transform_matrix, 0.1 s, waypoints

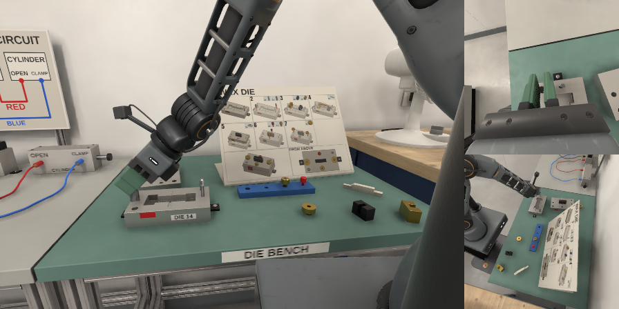R 322 431 91, -8 73 -68, 99 11 0, 11. Base. Camera -90 234 276, 95 -2 -30, -2 -100 -1
matrix: -0.070 0.994 -0.084 0.322 0.672 0.109 0.733 0.431 0.737 -0.005 -0.675 0.091; gripper: 0.011
base: 0.000 0.000 0.000

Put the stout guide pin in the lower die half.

matrix: -0.064 0.995 -0.075 0.323 0.670 0.098 0.736 0.431 0.739 -0.004 -0.673 0.085; gripper: 0.000
